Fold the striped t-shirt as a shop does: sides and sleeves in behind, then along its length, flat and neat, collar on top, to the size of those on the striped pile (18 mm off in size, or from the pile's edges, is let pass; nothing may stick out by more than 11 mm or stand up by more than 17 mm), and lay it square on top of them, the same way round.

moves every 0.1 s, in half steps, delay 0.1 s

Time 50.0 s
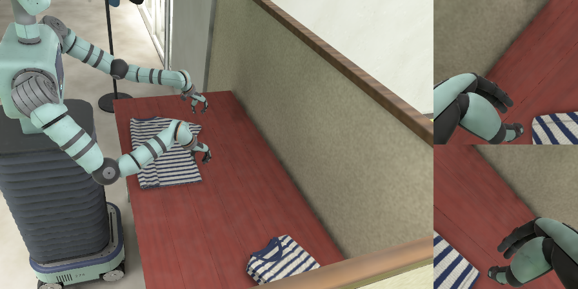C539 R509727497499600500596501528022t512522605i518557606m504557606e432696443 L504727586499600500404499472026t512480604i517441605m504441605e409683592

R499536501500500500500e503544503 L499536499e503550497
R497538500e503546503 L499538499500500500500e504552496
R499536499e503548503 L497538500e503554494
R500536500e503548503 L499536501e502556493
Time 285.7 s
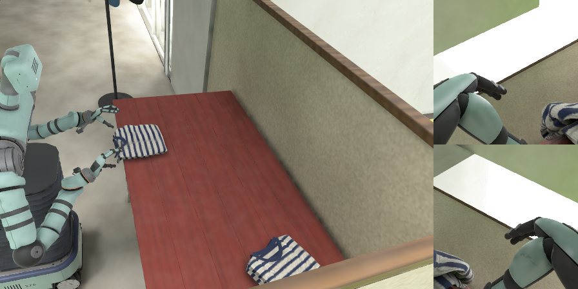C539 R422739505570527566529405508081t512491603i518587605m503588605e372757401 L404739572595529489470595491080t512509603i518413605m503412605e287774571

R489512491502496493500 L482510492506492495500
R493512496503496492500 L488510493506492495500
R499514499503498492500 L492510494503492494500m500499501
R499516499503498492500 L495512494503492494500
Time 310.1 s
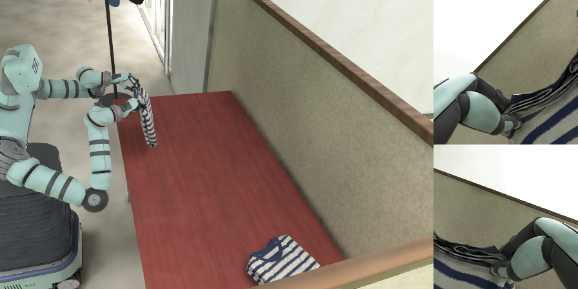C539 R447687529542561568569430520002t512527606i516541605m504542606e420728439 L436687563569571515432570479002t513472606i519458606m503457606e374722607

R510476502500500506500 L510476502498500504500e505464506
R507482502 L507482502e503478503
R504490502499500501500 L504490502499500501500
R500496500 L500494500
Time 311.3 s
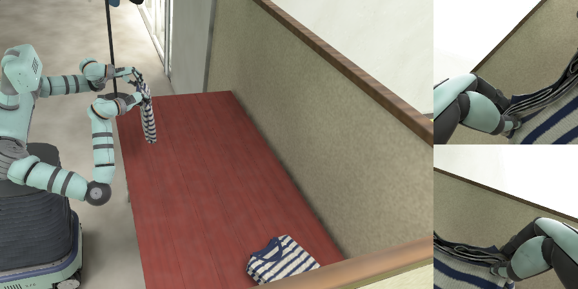C539 R450682530540563567571433521002t512527606i516541605m504542606e422722441 L438682564566574514429567478002t513472606i519458606m503457606e375712608

hold
hold
hold
hold
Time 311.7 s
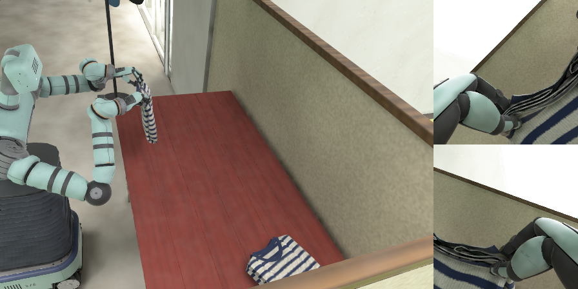C539 R450682530540563567571433521002t512527606i516541605m504542606e422722442 L438682564566574514429567478002t513472606i519458606m503457606e375712608

hold
hold
hold
hold
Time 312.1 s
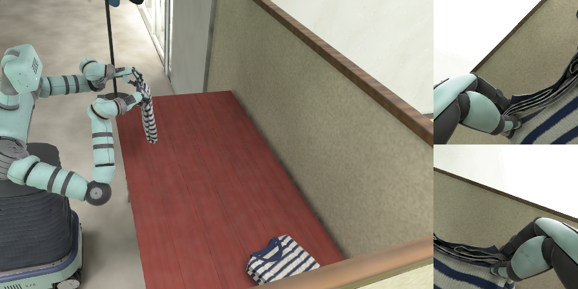C539 R450682530540563567571433521002t512527606i516541605m504542606e422722442 L438682564566574514429567478002t513472606i519458606m503457606e375712608

hold
hold
hold
hold
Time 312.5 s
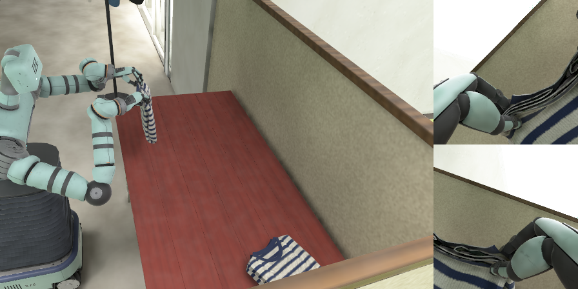C539 R450682530540563567571433521002t512527606i516541605m504542606e422722442 L438682564566574514429567478002t513472606i519458606m503457606e375712608

hold
hold
hold
hold
hold
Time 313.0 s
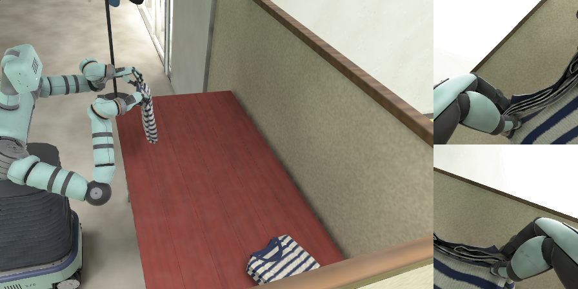C539 R450682530540563567571433521002t512527606i516541605m504542606e422722442 L438682564566574514429567478002t513472606i519458606m503457606e375712608

hold
hold
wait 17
Re503484486
R497500500e509444454
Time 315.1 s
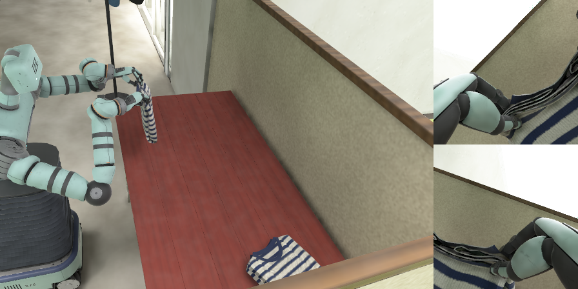C539 R450682530540563567571433521002t512527606i516541605m504542606e422722442 L438682564566574514429567478002t513472606i519458606m503457606e375712608

Re506412437
Re499402438
R496500498e492402447
Re486402456
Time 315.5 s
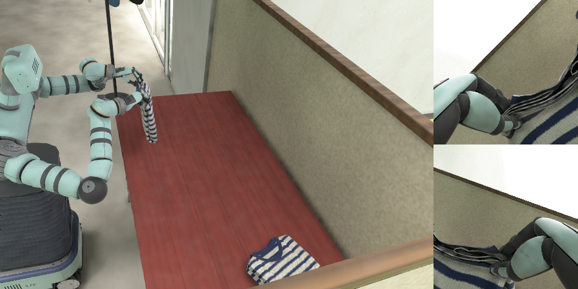C539 R450682530540562567571433520002t512527606i516541605m504542606e423705430 L438682564566574514429567478002t513472606i519458606m503457606e376712608

Re483408467
Re481418477
Re478420485
R497500500e476420489
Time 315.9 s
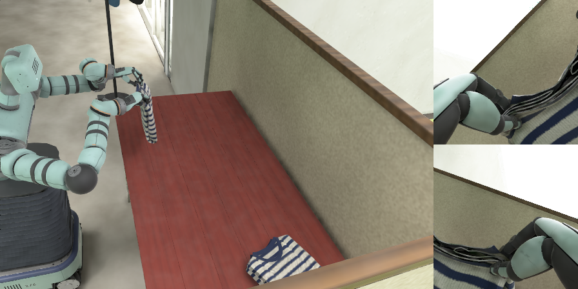C539 R450682530540562567571433520002t512527606i516541605m504542606e419685423 L438682564566574514429567478002t513472606i519458606m503457606e376712608

Re473424495
R499502499e475434499
R501502499e486464502 L500500500
R503502500499500499500e498494504 L500500500501500499500
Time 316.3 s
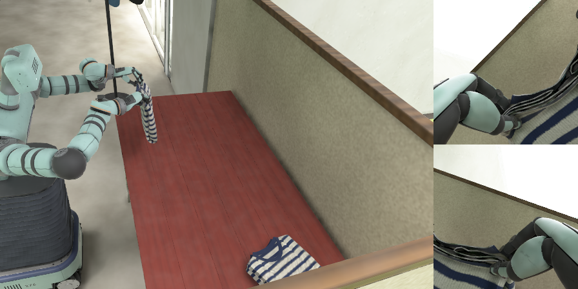C539 R450682530540562567571432520002t512527606i516541605m504542606e414669421 L438682564566574514429567478002t513472606i519458606m503457606e375712608

R506500503500500494500e504504504 L501500501503500494500
R508498503502500493500 L506500503503500492500
R510498505503500492500 L507498502503500489500
R514500506505500487500 L508498503505500487500
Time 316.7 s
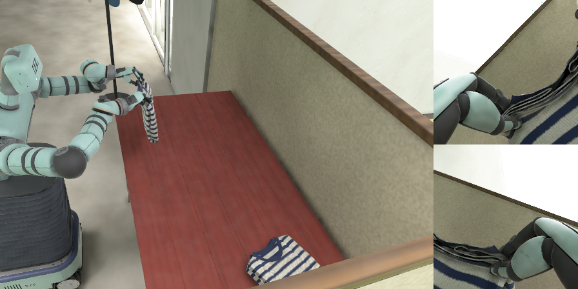C539 R452681530542560568568430520002t512527606i516541605m504542606e414668422 L440681565569570515433571480002t513472606i519458606m503457606e375714608

R520498506506500483500 L511498506505500485500
R522496509505500482500 L514498506505500482500
R522496512505500479500 L515496508506500480500e489526502
R522496512506500478500 L515496510506500478500e484518512
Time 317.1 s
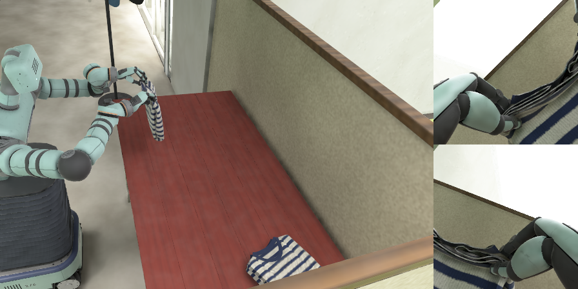C539 R457680532549552570559421517002t512527606i516541605m504542606e416672423 L443680566577561518442579483002t513472606i519458606m503457606e374720607

R519496512508500476500 L517498512508500476500e484524509
R518496513508500476500 L517498512508500476500
R515496513508500476500 L517496512508502476500
R511496512508500476500e512524519 L515496513508500476500
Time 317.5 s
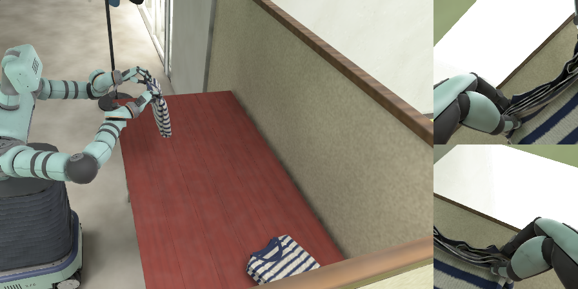C539 R462679536557539572544411513002t512527606i516541605m504542606e419678427 L448679569587545521457589487002t513472606i519458606m503457606e371725608

R507496513508500476500e511522517 L515498513506500475500
R504498510506502478500e511524520 L515498513506502478500
R500496511505506482500e509520519 L515496516505506482500
R494496514505512487500e509512527 L514498517503512486500
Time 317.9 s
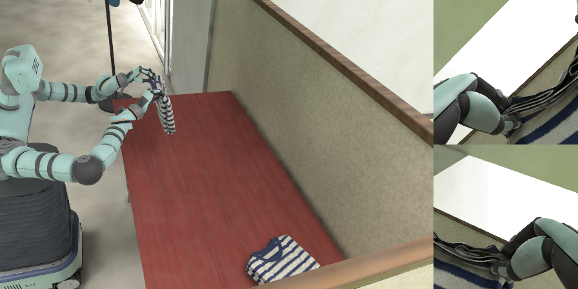C539 R464678538564525573528404508002t512527606i516542605m504542606e422683430 L452677572593529521472596492002t513471606i519458606m503457606e368731608

R487496518503518492500 L512498522502518493500
R482496522502522496500 L513496526500522497500
R479496528500524500500 L512496530500524500500
R476496533500524500500 L510496531500524500500e472474540
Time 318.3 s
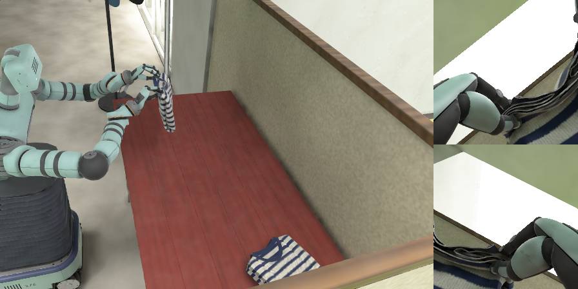C539 R462676542575520563524403503002t512527606i516542605m504542606e424686438 L456677577597524508476597497002t513471606i519458606m503457606e363732613

R473496536500524500500 L509494533501524499500e469462546
R472496537500524500500 L509494536501524499500e463442551
R469496537500524500500 L507494537500524500500e462434547
R469496537500524500500 L507496537500524500500e469446534
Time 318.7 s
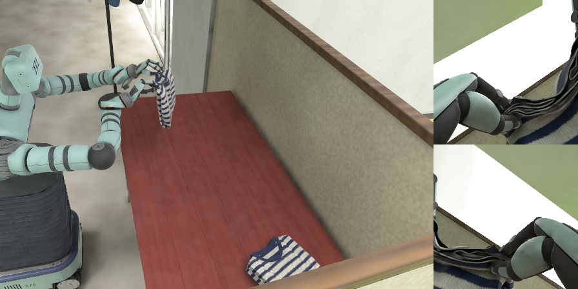C539 R457675550585521549524403499002t512527606i516542605m504542606e425689453 L459675584597524490476597502002t513471606i519458606m503457606e356722623

R472498537501524499500 L507496537500526500500e478464521
R475498537501524499500 L507496537500526500500e488480511
R476496536500524500500 L505494534500524500500
R478496535500524500500e474512574 L503496530500524500500
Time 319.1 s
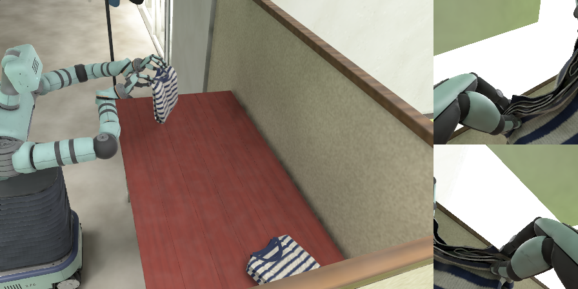C539 R452675558592521532524403494002t512527606i516542605m504542606e423694471 L460674592593524472476597506001t513471606i519458606m503457606e351714629

R482494531500524500500e471506568 L503494527500524500500
R484496526501520501500e471506560 L502496526501520504500
R489496521504512510500 L502496520505512511500
R494492517508504517500 L501490516508504517500e495448510
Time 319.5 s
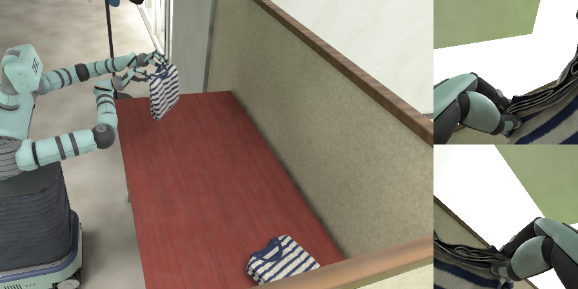C539 R448673565596523517525404490002t512527605i516542605m504542606e417696486 L461674598586527457475596511001t513471606i519458606m503457606e352712628

R495492515509500522500e484490526 L500490514509500522500e493442510
R498492516509498522500e484486524 L501492516509498522500e493442507
R500492514511498520500e485490519 L501492516509498522500e496448501
R500494511508498517500 L498492513509500519500e499458499
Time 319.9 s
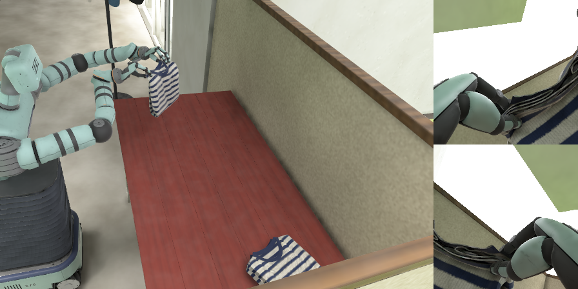C539 R448672569591537518540410483002t512527606i516541605m504542606e413695493 L462672602581543459461590517002t513471606i519458606m503457606e350700630

R500494508507500516500 L497494508508500514500e499468499
R503496506507500513500 L497494506507498513500e503474497
R501498504505500509500 L498494504505498511500
R500496503504500507500 L497496503503500509500
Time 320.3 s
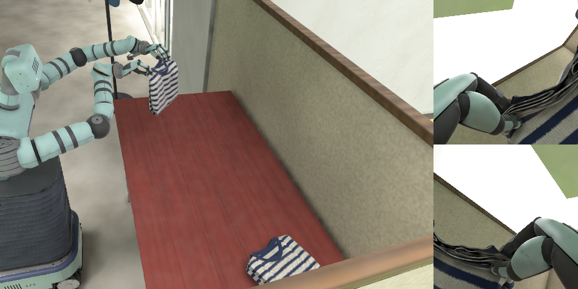C539 R449671572586546520550416478002t512527606i516541605m504542606e410693497 L462671605575554462450584522001t513472606i519458606m503457606e350692630

L499500501503500506500
R499498499500498503500 L499498499e509502497
L499500496501500501500
hold
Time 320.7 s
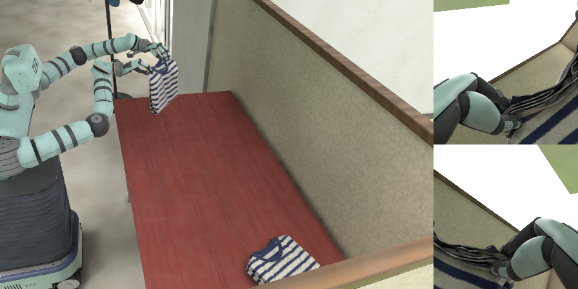C539 R449671572585549521553418478002t512527606i516541605m504542606e409692498 L462671606573558463447582523001t513472606i519458606m503457606e350690630

L497498497
hold
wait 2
R499500496 L499500496
L497498494
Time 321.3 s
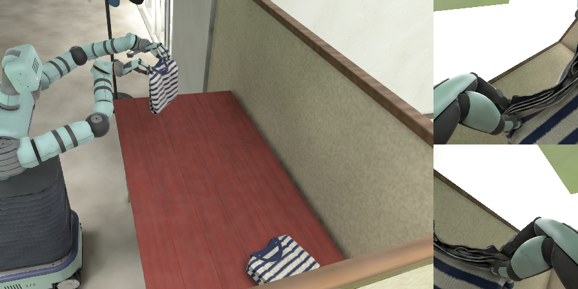C539 R449671572585549521553418478002t512527606i516541605m504542606e409692498 L462671606573558463447582523001t513472606i519458606m503457606e350690629

hold
hold
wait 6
B504495495
B510488488
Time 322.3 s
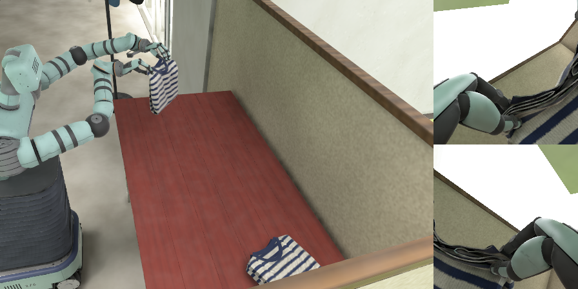C539 R449671572585549521553418478002t512527606i516541605m504542606e409692497 L462671605573558463447582523001t513472606i519458606m503457606e350690629

B517481481
B523473474
B528466467
R499500493 L500500494 B532461462
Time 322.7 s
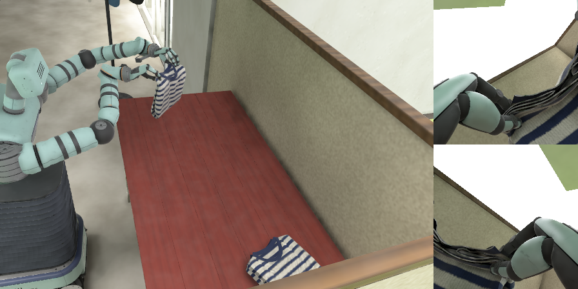C539 R462671558586549516552418475002t512527606i516541605m504542606e418692485 L476671591571558459448582526001t513472606i519458606m503457606e367690620

B536457457
B539453454
B540450451
B541449450
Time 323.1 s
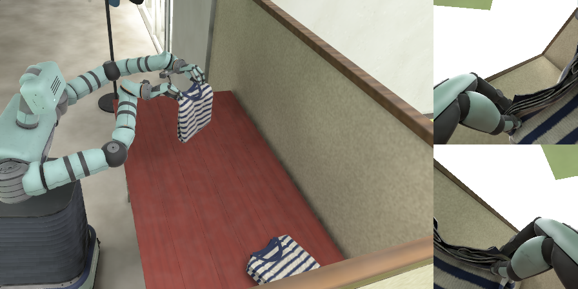C539 R489671522587549505548418469002t512527605i516541605m504542606e436693456 L507671553565558450452582532001t513472606i519458606m503457606e403690597

B541449450
B540450452
B538453455
B535458458
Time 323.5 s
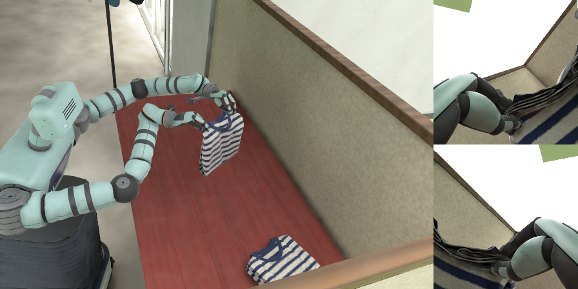C539 R514671476587549492543418462002t512527605i516541605m504542606e452693418 L537671503556558441458582539001t513472606i519458606m503457606e440690563

B531463463
B526469469
B520476476
B514483483
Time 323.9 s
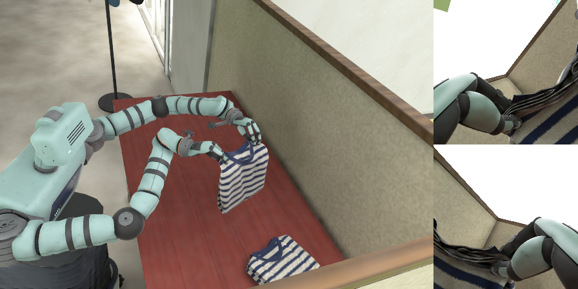C539 R528671438585549482538418457002t512527605i516541605m504542606e460692389 L554671462549558435462581544001t513472606i519458606m503457606e465690534

B508491491
R496500504500502500500
hold
hold
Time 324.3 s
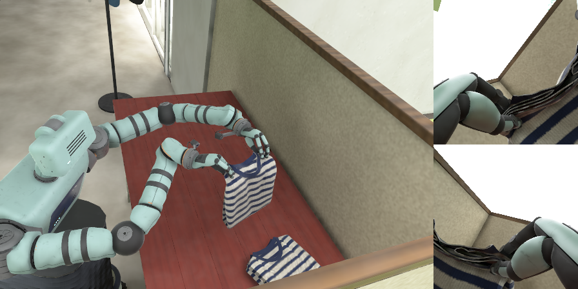C539 R531671427584549479536418455002t512527605i516541605m504542606e461693381 L558671450547558433464582545001t513472606i519458606m503457606e471690525

hold
hold
hold
hold
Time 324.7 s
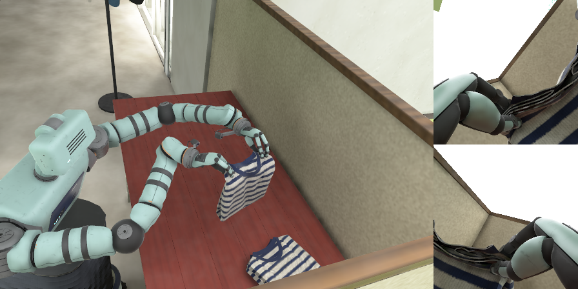C539 R531671428584549478536418455002t512527605i516541605m504542606e461693381 L558671451547558433464582545001t513472606i519458606m503457606e471690525

hold
hold
hold
hold
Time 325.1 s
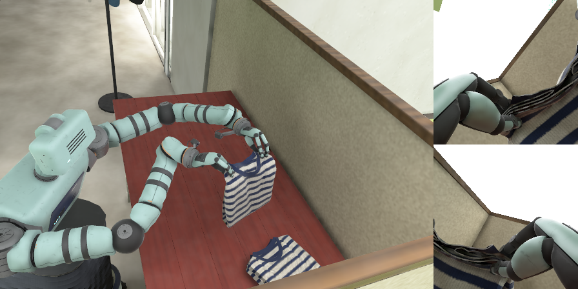C539 R531671428584549478536418455002t512527605i516541605m504542606e461693381 L558671451547558433464582545001t513472606i519458606m503457606e471690525

hold
hold
hold
hold
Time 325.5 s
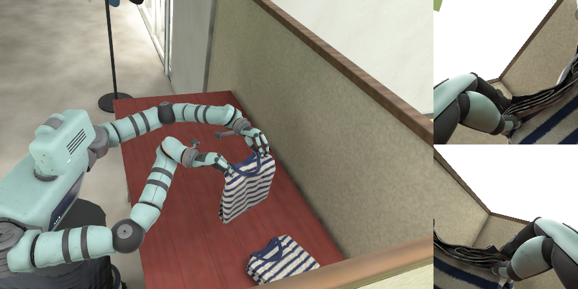C539 R531671428584549478536418455002t512527605i516541605m504542606e461693381 L558671451547558433464582545001t513472606i519458606m503457606e471690525

hold
hold
hold
hold
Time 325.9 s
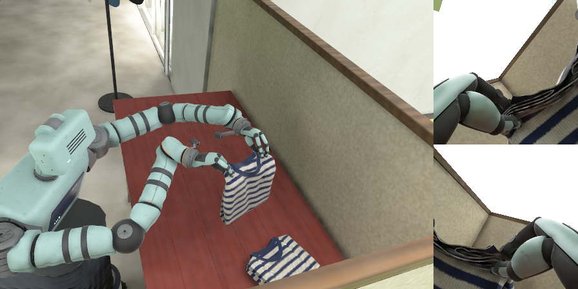C539 R531671428584549478536418455002t512527605i516541605m504542606e461693381 L558671451547558433464582545001t513472606i519458606m503457606e471690525

hold
hold
hold
hold
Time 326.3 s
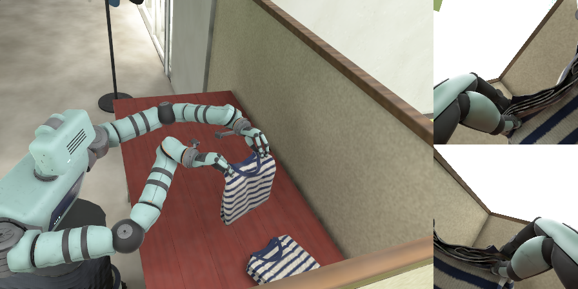C539 R531671428584549478536418455002t512527605i516541605m504542606e461693381 L558671451547558433464582545001t513472606i519458606m503457606e471690525

hold
hold
hold
hold
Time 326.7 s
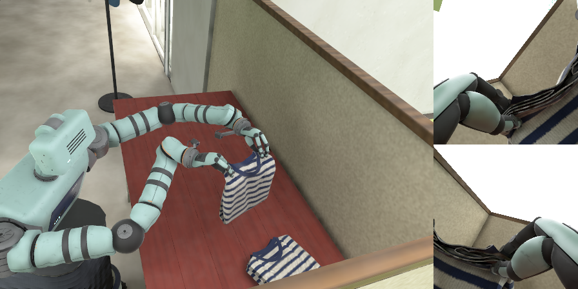C539 R531671428584549478536418455002t512527605i516541605m504542606e461693381 L558671451547558433464582545001t513472606i519458606m503457606e471690525

hold
hold
hold
hold
